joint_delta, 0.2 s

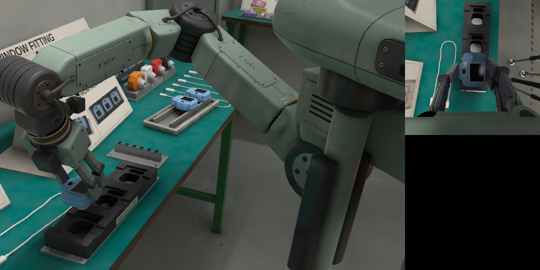R joints -12 115 -88 108 -72 112 166, 471 345 117, 32 -36 -88, -75 -67 0, 56. Torso joints 580. Base. Camera -213 547 556, 75 -50 -44, -52 -85 7

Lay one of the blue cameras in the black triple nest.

R476508466490513470524491
